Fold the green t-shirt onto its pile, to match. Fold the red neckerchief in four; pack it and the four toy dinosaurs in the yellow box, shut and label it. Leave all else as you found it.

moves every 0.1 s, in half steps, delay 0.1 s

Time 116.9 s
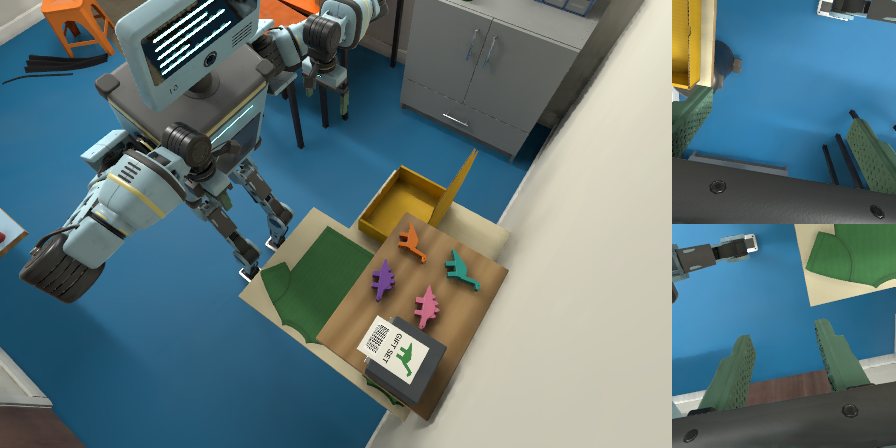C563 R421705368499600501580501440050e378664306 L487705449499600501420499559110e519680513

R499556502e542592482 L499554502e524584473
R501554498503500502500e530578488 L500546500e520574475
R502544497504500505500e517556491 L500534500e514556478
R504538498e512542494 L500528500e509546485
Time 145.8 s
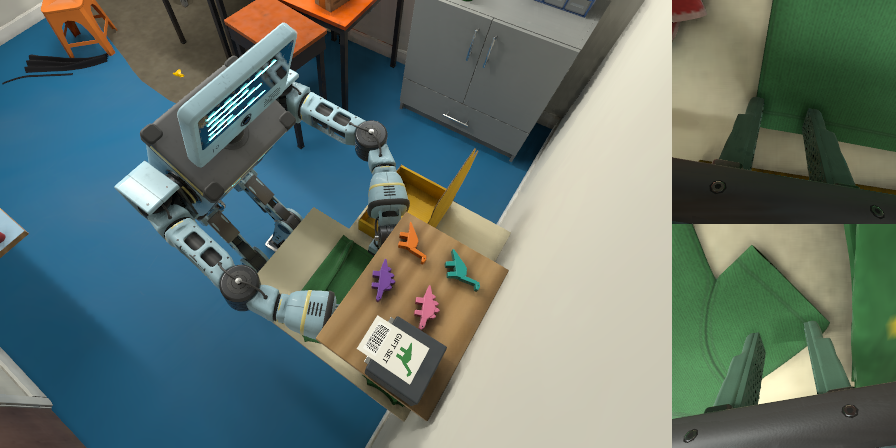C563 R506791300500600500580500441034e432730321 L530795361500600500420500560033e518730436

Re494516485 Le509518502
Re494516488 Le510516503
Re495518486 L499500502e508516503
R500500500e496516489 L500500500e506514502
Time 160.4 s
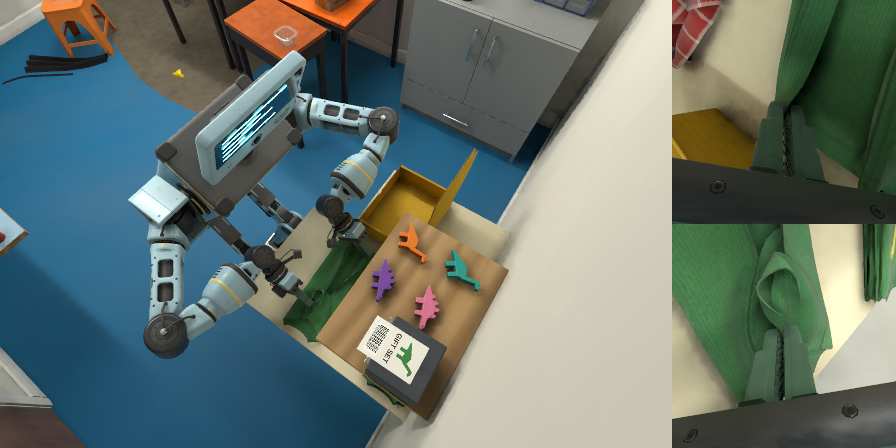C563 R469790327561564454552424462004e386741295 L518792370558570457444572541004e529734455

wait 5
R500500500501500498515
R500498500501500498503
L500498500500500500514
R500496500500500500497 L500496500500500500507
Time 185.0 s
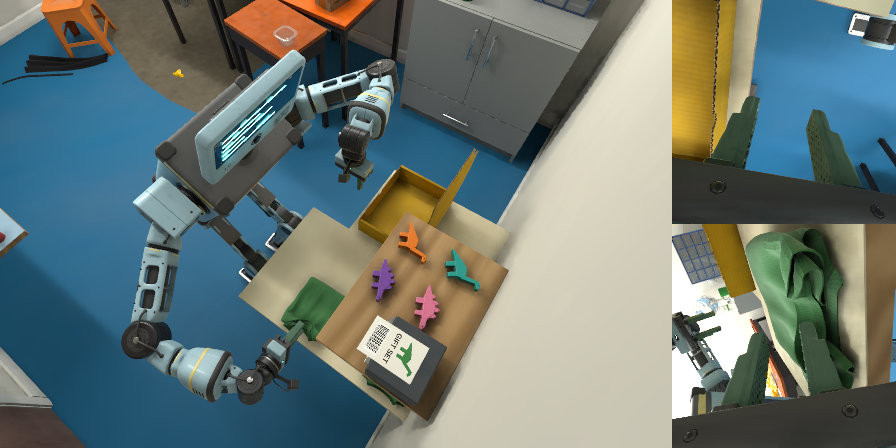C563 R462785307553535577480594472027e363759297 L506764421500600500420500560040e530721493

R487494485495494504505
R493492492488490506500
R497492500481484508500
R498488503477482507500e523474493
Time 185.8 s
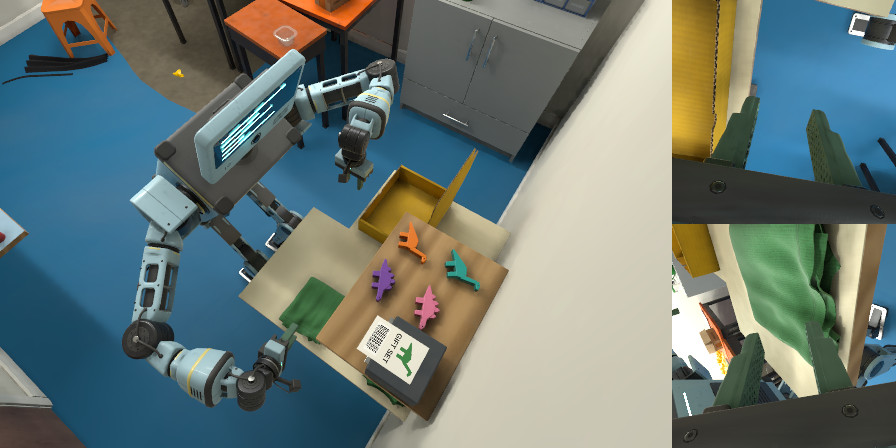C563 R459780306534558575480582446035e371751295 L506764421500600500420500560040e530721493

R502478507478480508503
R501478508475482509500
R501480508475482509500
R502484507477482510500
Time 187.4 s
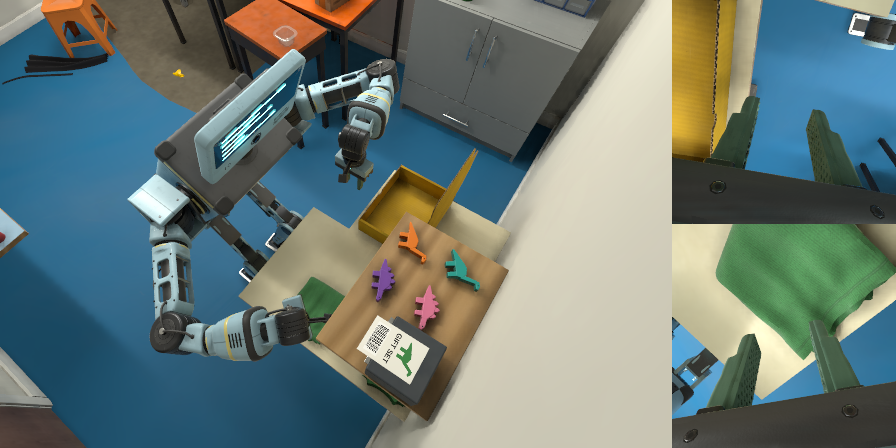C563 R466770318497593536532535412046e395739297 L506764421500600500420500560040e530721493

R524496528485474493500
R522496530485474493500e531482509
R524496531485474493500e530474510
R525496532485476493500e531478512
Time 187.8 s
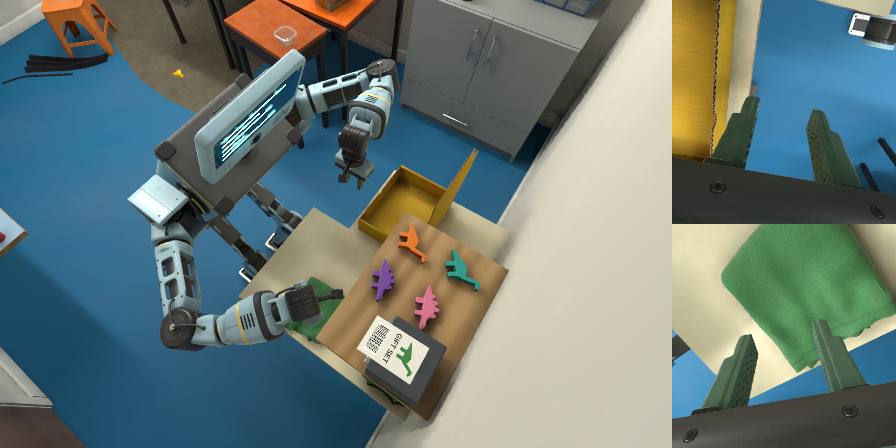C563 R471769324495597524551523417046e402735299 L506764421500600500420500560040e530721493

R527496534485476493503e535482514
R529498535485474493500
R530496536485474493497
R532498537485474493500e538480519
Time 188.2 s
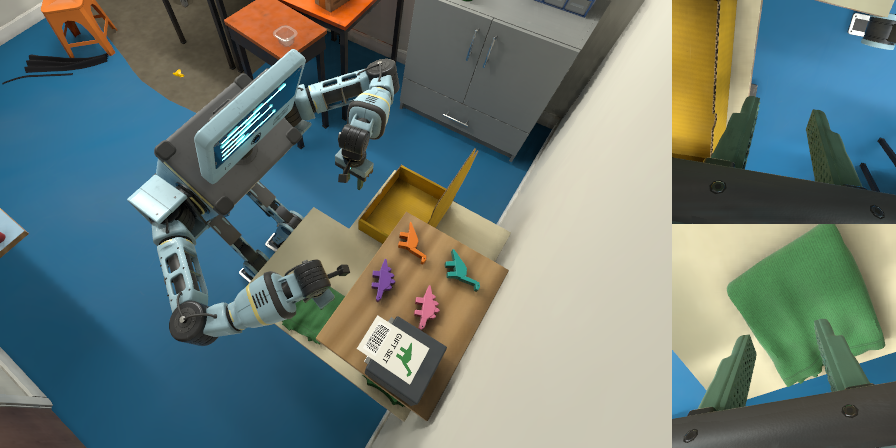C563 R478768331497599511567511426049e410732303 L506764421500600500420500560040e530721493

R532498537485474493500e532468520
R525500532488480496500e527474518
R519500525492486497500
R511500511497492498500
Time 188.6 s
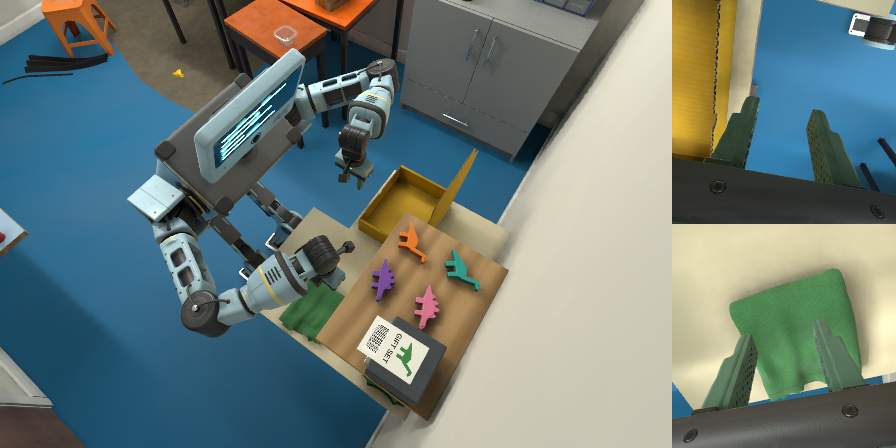C563 R484768339499600501579501438046e416727307 L506764421500600500420500560040e530721493

hold
R500500500
hold
hold
R499502502500494500500
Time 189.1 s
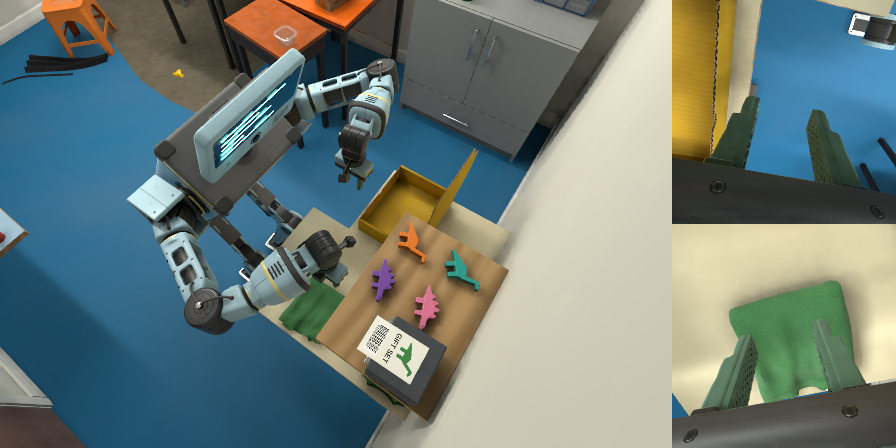C563 R485768340500600500580500440046e417727307 L506764421500600500420500560040e530721493

R496504502501486498500
R495506504503478500500
R494508505504472501500
R492510507506470499500
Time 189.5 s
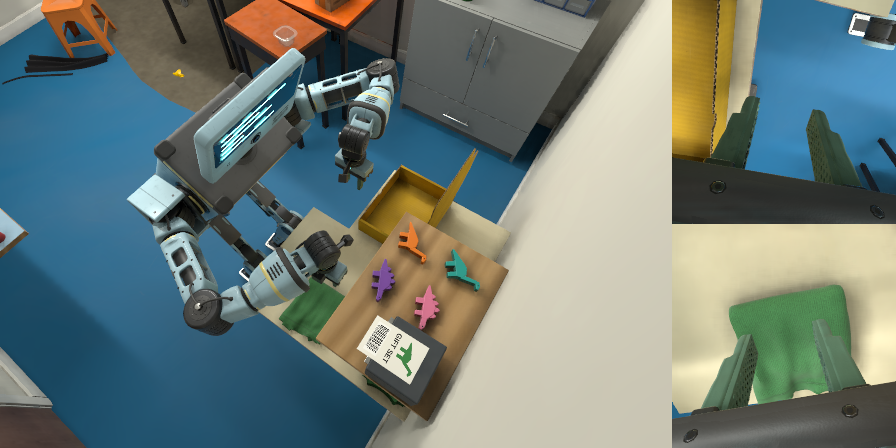C563 R484769341500600502588501453046e416728306 L506764421500600500420500560040e530721493

R494510505506470499500
R495510504506468499500
R495510504506468499500
R495510504504468501500
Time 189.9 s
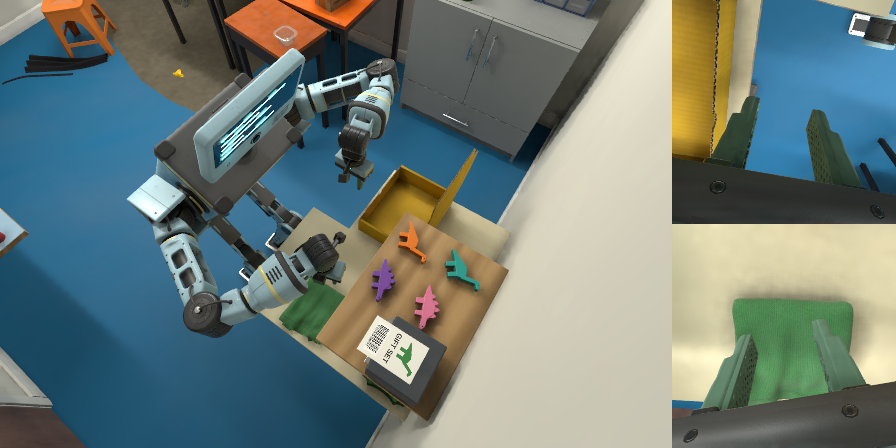C563 R482771342500600506596502473046e415731305 L506764421500600500420500560040e530721493

R495510504504470501500
R498512503506470499500
R498512503506468499500
R497510500506468499500
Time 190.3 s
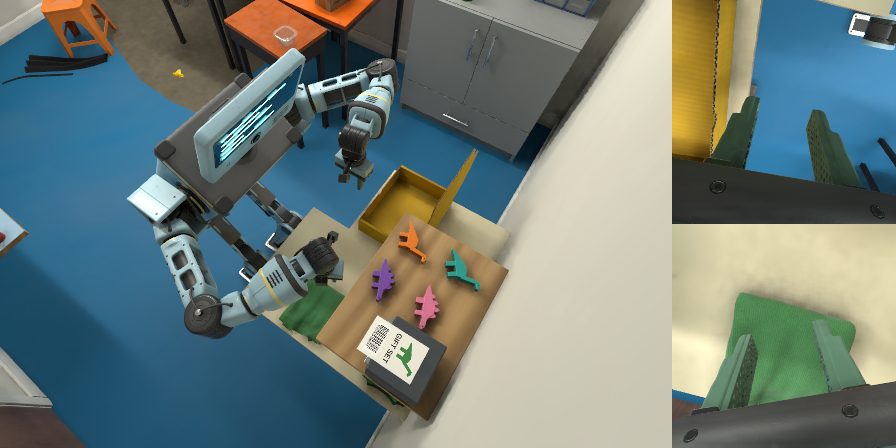C563 R481774342498599510600502499046e414734305 L506764421500600500420500560040e530721493

R497510500506470499500
R497512500506470499500
R499512502503468500500
R499512502503468500500
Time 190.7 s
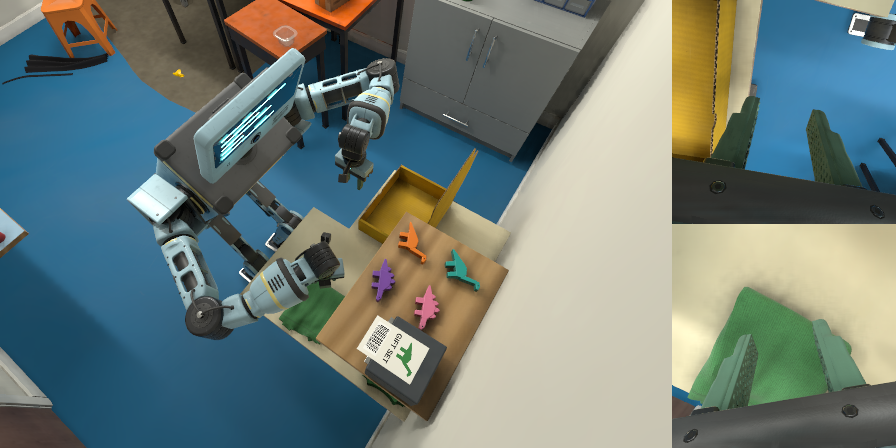C563 R481776342496599513598502520046e415736305 L506764421500600500420500560040e530721493

R499512502506470499500
R499512502506470499500
R499512502506470502500
R499512502509472507500
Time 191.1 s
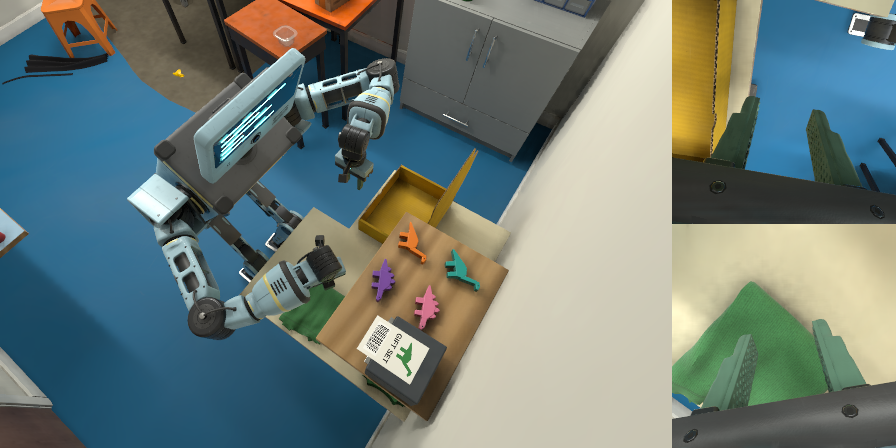C563 R481778343493599515590500543046e415739305 L506764421500600500420500560040e530721493

R500512500513476513500e518502509
R501510498515478517500e523492513
R502510497514478518500e529488518
R506510495514478518500e531484522
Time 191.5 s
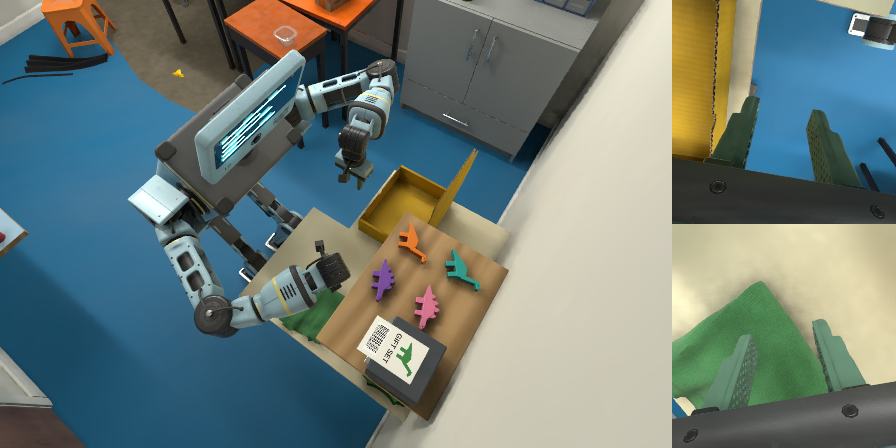C563 R481781343479595523581504559046e420738308 L506764421500600500420500560040e530721493

R506512495514478518500e536486525
R506510492514478518500e535488527
R505512494513478515500e536490528
R504514495513478515500e535496530
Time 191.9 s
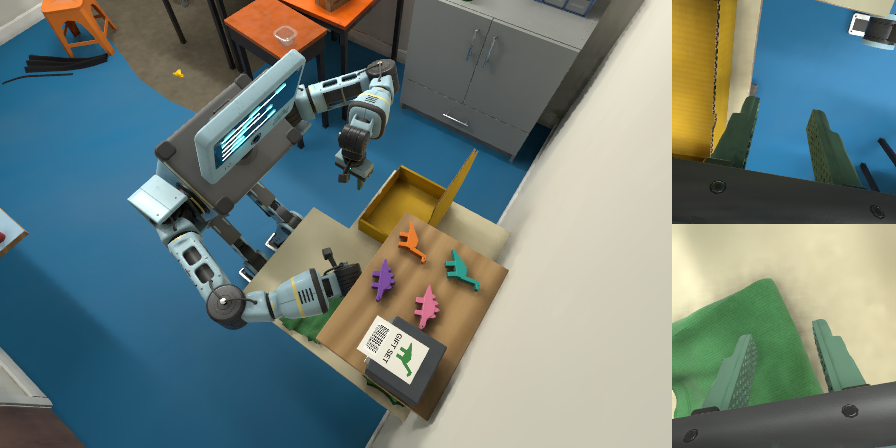C563 R482783341462588528569507572046e428735314 L506764421500600500420500560040e530721493

R502514494513478515500e540496533
R501518496510484513500e532504527
R501520496507490508500e517504518
R498526496e507502508
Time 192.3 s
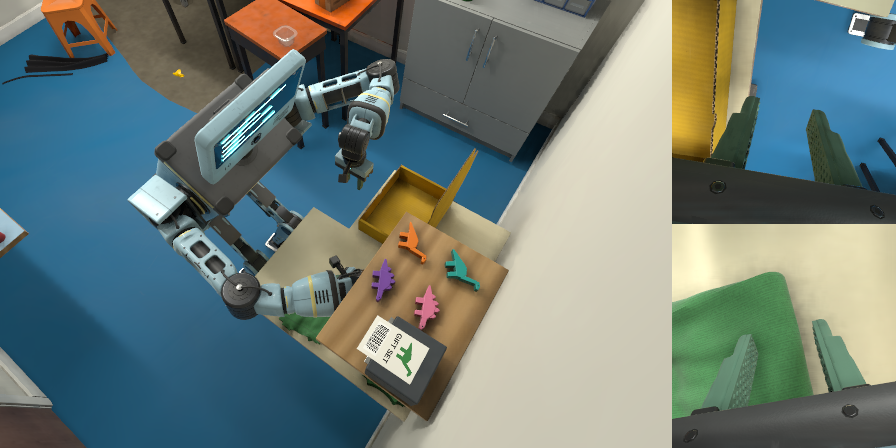C563 R482787340449581529557507582046e434736320 L506764421500600500420500560040e530721493

R498526496e506504502
R500524497e503502502
R500520500e503498502
R500514500e502498501
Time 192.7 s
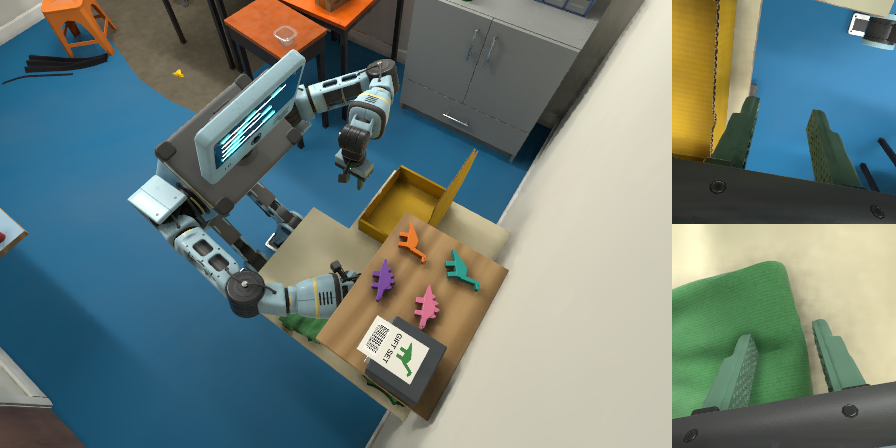C563 R482792339448581529556506582046e435736320 L506764421500600500420500560040e530721493

R500514500e502500501
R500510500e502498501
R500506500
R500506500
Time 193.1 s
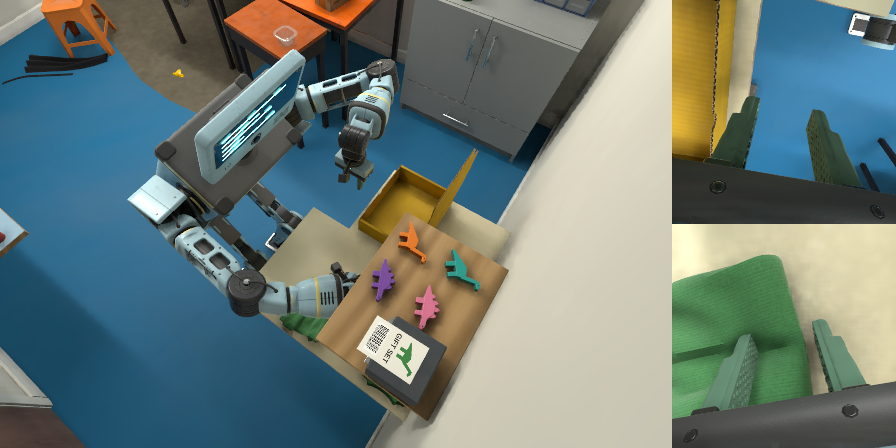C563 R482794339448581529557507582046e435735321 L506764421500600500420500560040e530721493

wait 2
R498506499500500500495
R498506496500500500490
R496504495
R495504496500500500494
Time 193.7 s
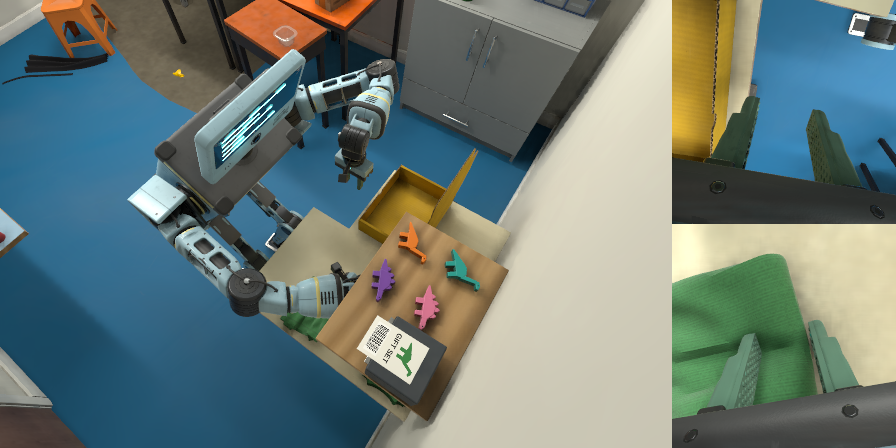C563 R482794339448581529557507582037e435735321 L506764421500600500420500560040e530721493

R496506495
R496506495501500498495
R496506495
R496506495500500500495
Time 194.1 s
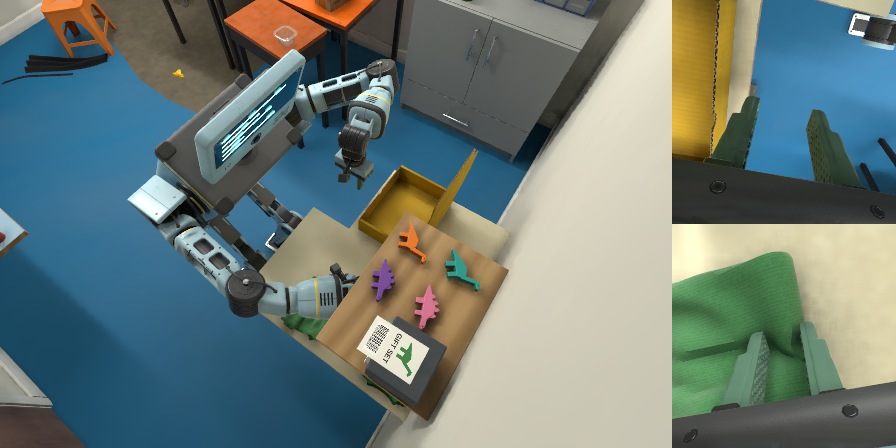C563 R481794338448581529557507582026e434735320 L506764421500600500420500560040e530721493

R496506495
R495506496500500500495
R495506494
R496506495500500500495
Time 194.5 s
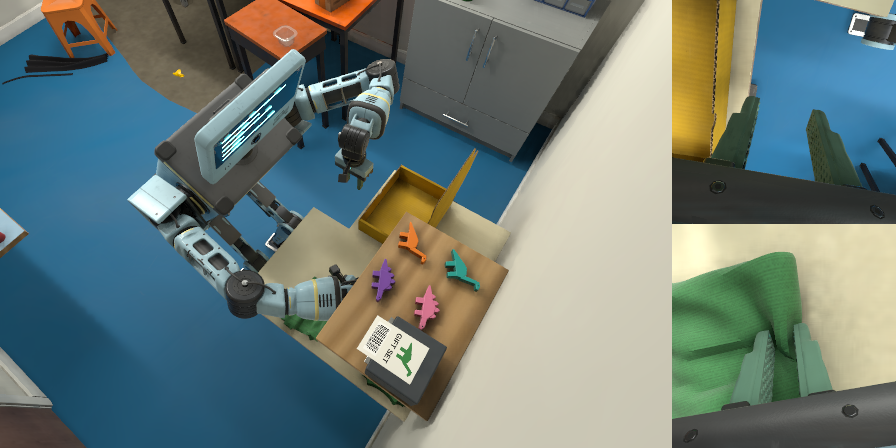C563 R481794337448581529557507582017e434735319 L506764421500600500420500560040e530721493

R495506494
R495506494500500500495
R495506494
hold
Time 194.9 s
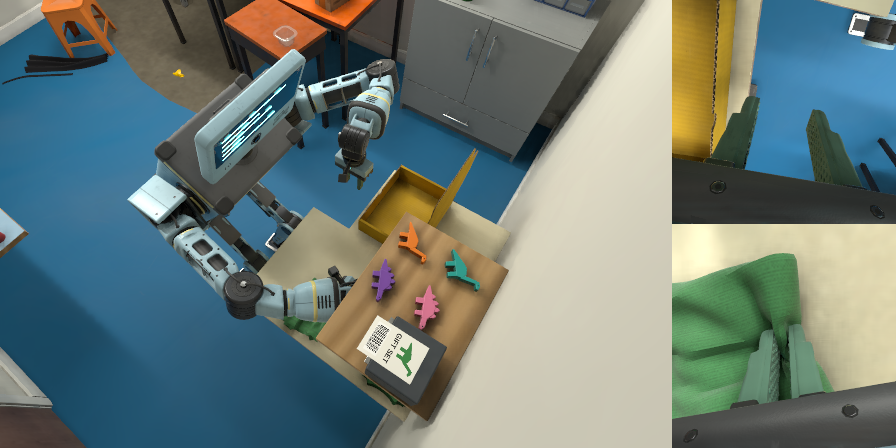C563 R480794336448580529557507582010e433735319 L506764421500600500420500560040e530721493

R496506495
R497506498500500500495
R497506498500500500495
hold
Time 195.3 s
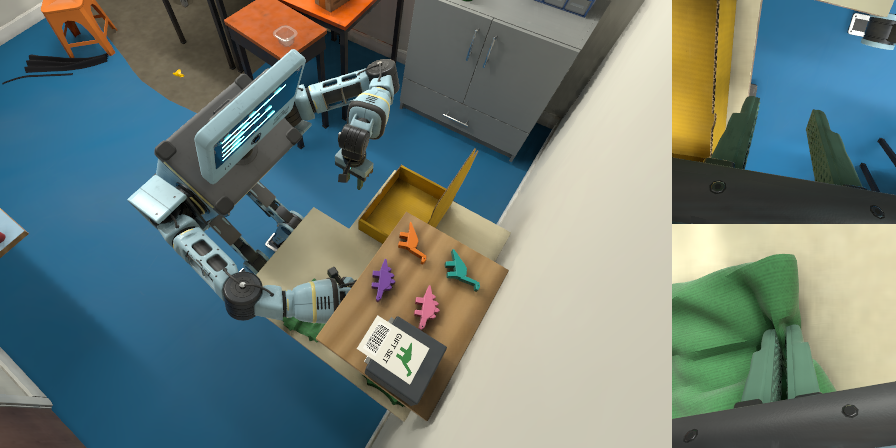C563 R480794336448580529556507582006e433735318 L506764421500600500420500560040e530721493

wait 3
R496498499
R490488500
R482476501
R478466503
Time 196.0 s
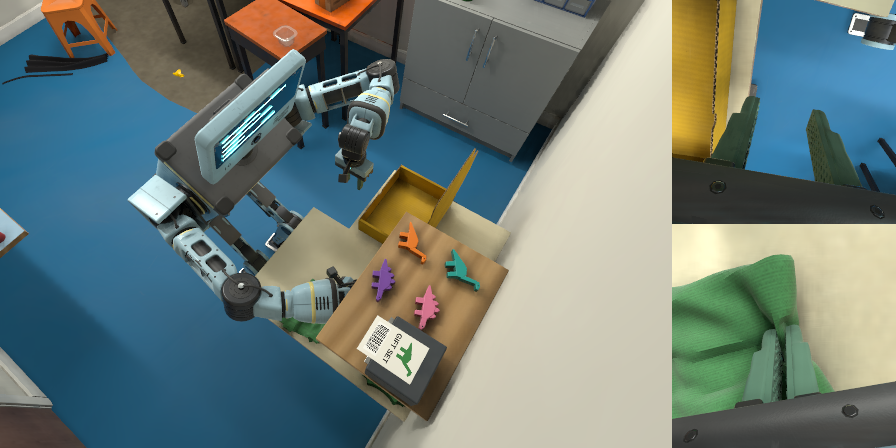C563 R478792336448580529557507582006e430733316 L506764421500600500420500560040e530721493

R474462500
R473462499e477464484
R472464501500500500500e473454486
R470466500e469466484
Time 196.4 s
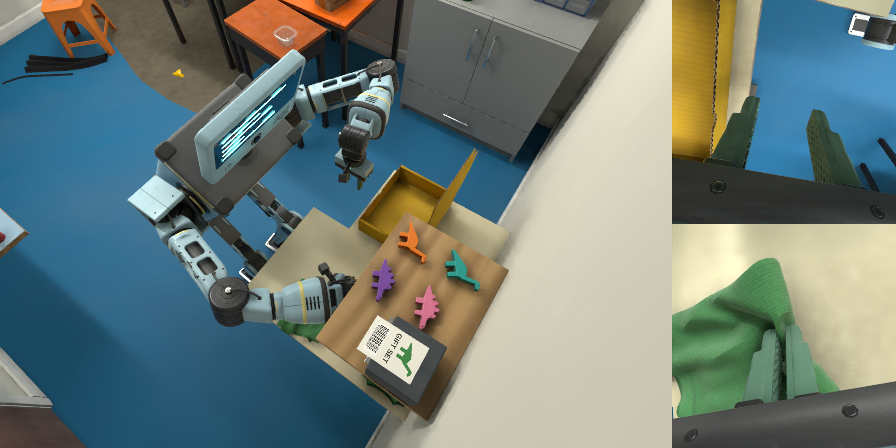C563 R472784336448581529556507582006e425726313 L506764421500600500420500560040e530721493

R469468501503500500500e466474481
R467468500504500498500e465480480
R467470500504500498500e465486480
R467470500504500498500e462488481
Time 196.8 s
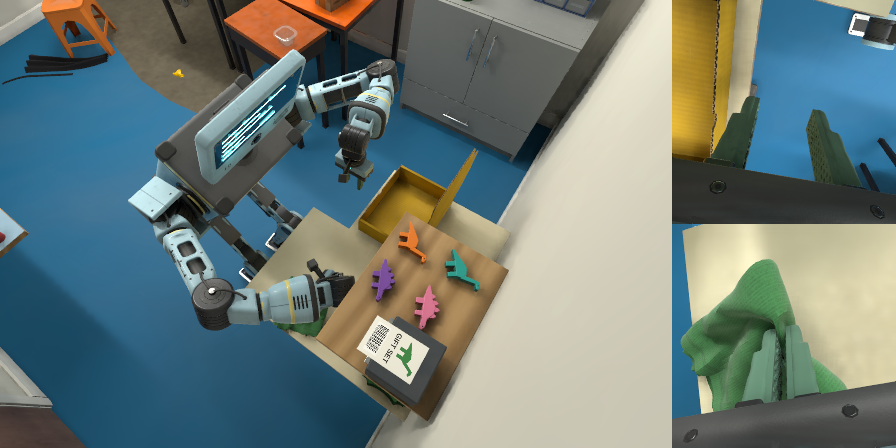C563 R465777336449581530556505582006e417721308 L506764421500600500420500560040e530721493

R466472501504500498500e462482483
R467470500504502498500e464484485
R470466497504502498500e465488486
R472468494e469490488
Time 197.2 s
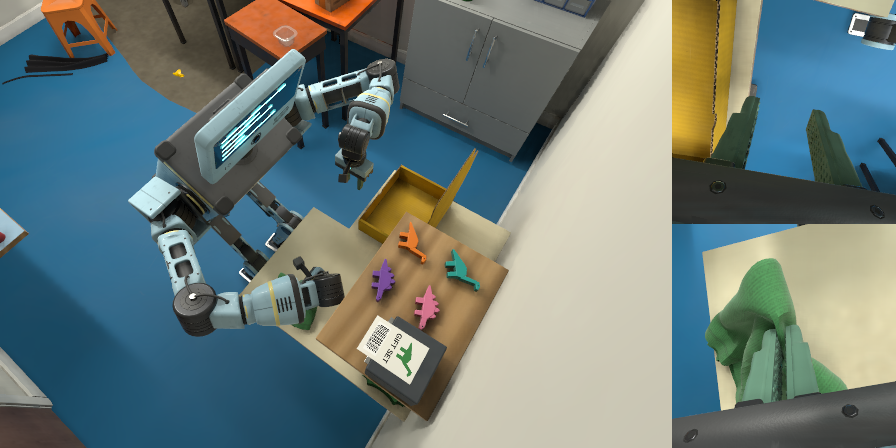C563 R458770336451581533557501582006e409718305 L506764421500600500420500560040e530721493

R475464493503502500500e471482492
R476464492
R477462490500504500500
R482460491
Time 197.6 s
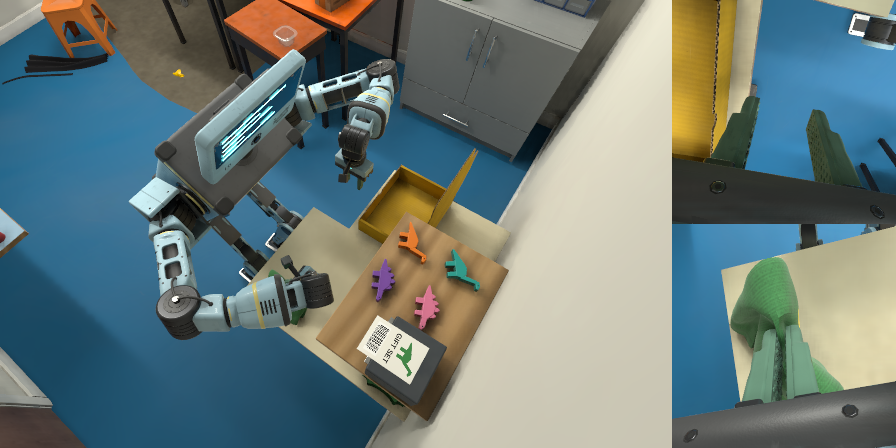C563 R453763334452581534558500581006e402714303 L506764421500600500420500560040e530721493

R486458492500502500500
R488460493
R492466494
R495476496
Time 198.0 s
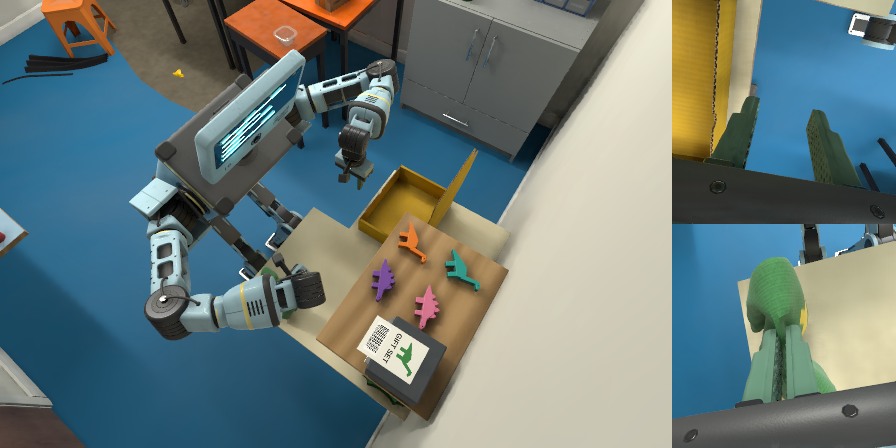C563 R450754333453581535560500580006e399712303 L506764421500600500420500560040e530721493

R498488499
hold
hold
hold
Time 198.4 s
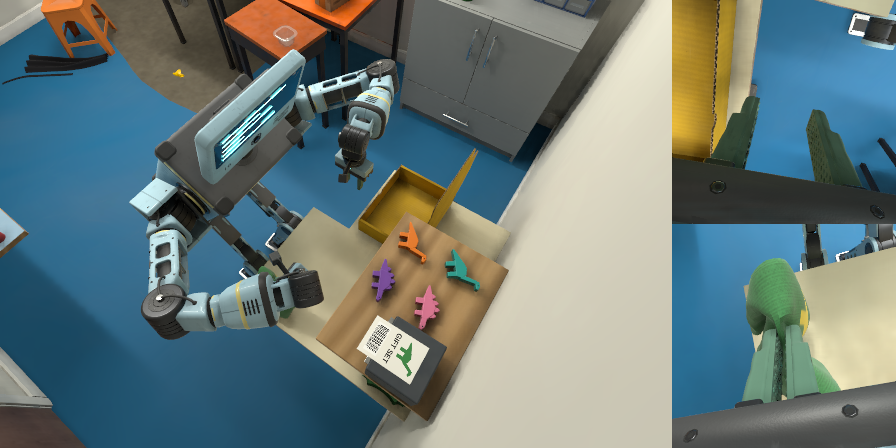C563 R449752332453581535560500580006e399711303 L506764421500600500420500560040e530721493

hold
hold
hold
hold
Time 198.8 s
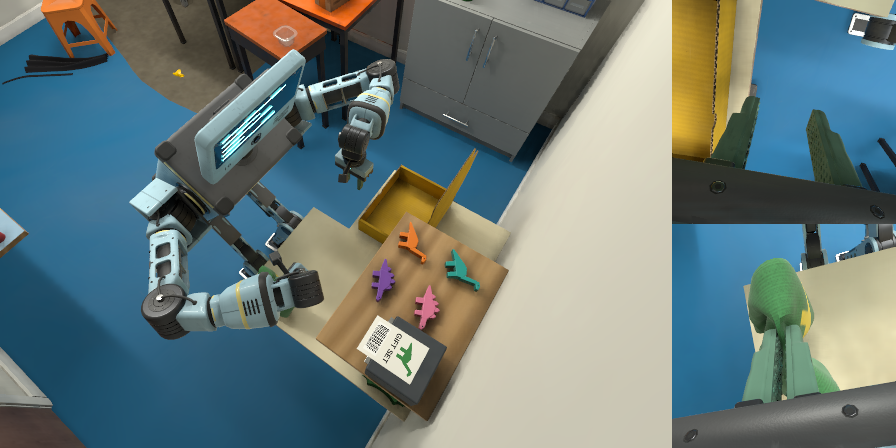C563 R449752332453581535560500580006e399711303 L506764421500600500420500560040e530721493

hold
hold
hold
hold
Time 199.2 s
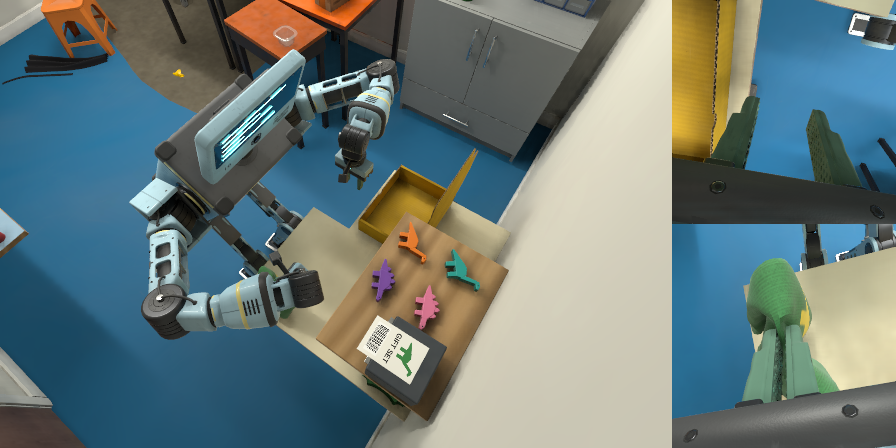C563 R449752332453581535560500580006e399711303 L506764421500600500420500560040e530721493

hold
hold
hold
hold
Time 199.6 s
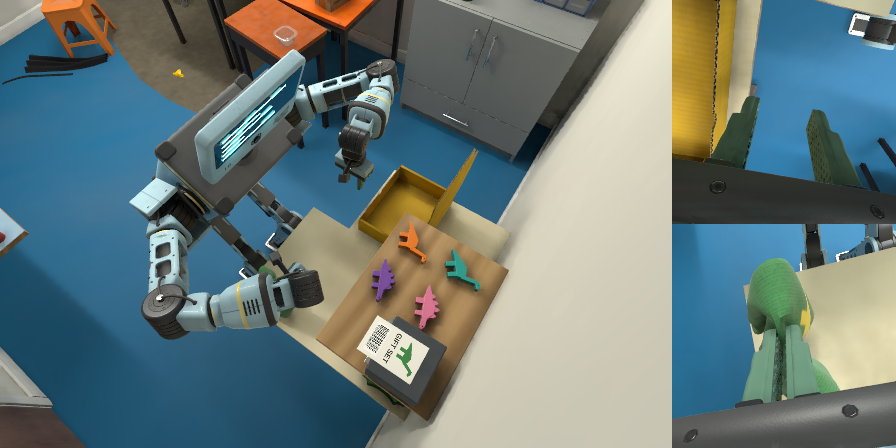C563 R449752332453581535560500580006e399711303 L506764421500600500420500560040e530721493

hold
hold
hold
hold
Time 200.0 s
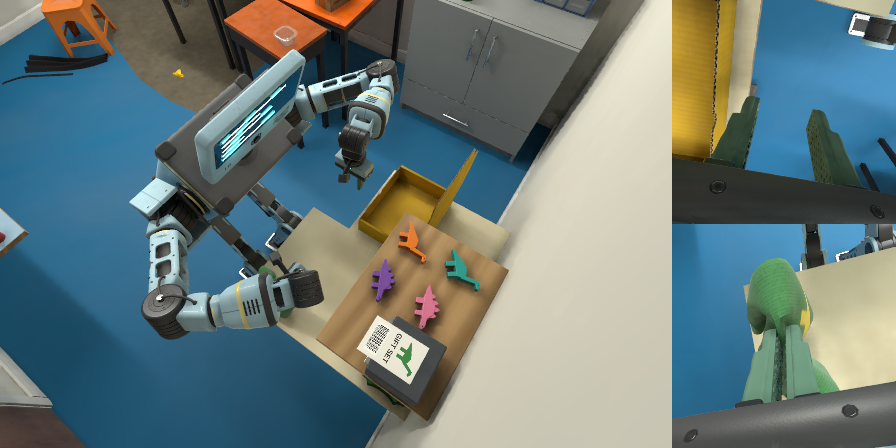C563 R449752332453581535560500580006e399711303 L506764421500600500420500560040e530721493

hold
R498496499500506500500
R500492497500512500500
R499488494500518500500e486490499
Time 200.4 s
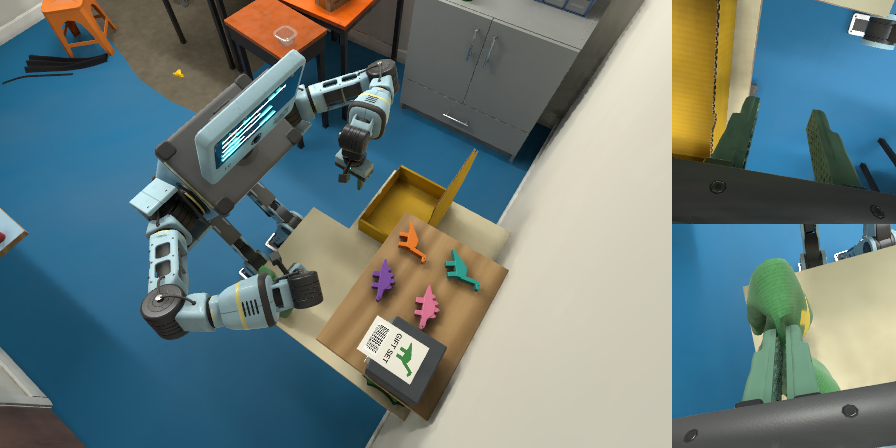C563 R449751332454581537563500578006e398711303 L506764421500600500420500560040e530721493

R498484493500524500500e478486498
R497486490500526500500
R499488492500526500500
R499490492500526500500
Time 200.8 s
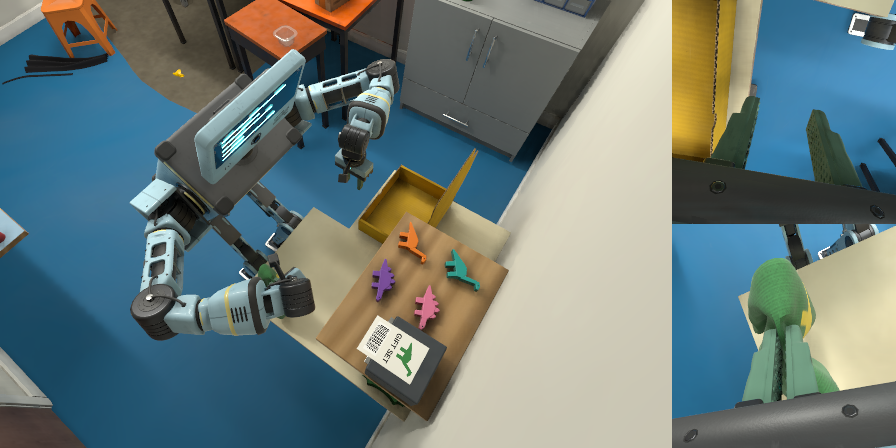C563 R449748330462581545576500565006e393709302 L506764421500600500420500560040e530721493

R501492493500526500500
R501494493500526500500
R502496491500526500500
R503496490500526500500
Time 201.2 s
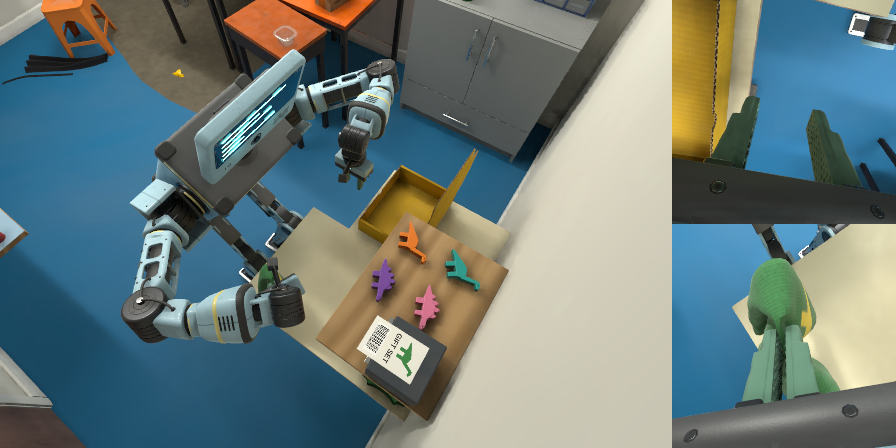C563 R449747329471581551588500548006e388710301 L506764421500600500420500560040e530721493

R505496491500526500490
R505496491500526500500
R505496491500524500500e478496498
R506496489500524500500e480494500
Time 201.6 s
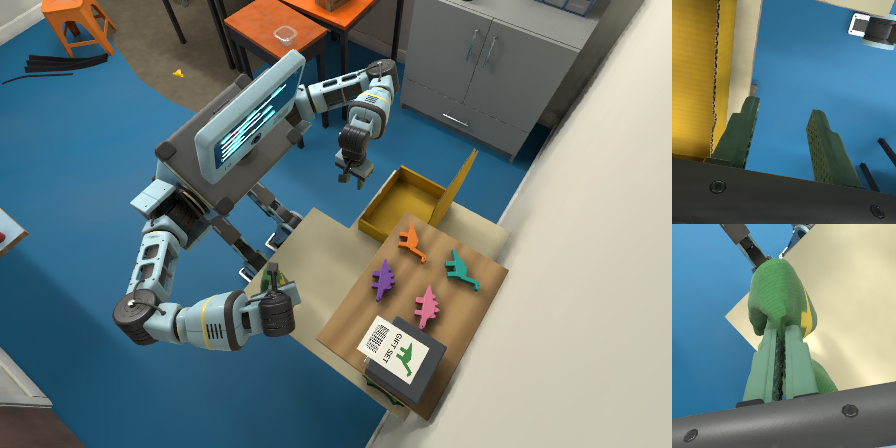C563 R450746326483581556596500529005e384710300 L506764421500600500420500560040e530721493

R506498489500526500500e478498498
R505498486500526500500
R507498488501526498500e479512494
R507498488503526500500e482524491
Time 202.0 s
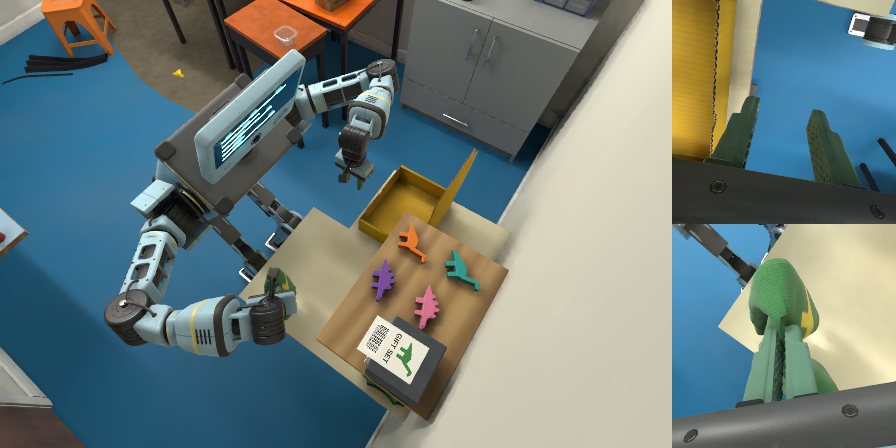C563 R451745324493581558599500512005e379711299 L506764421500600500420500560040e530721493

R507500488503526500500e482516494
R507500488504526498500e478510496
R507498488506524499500e478514496
R505500486506524499500e481526492
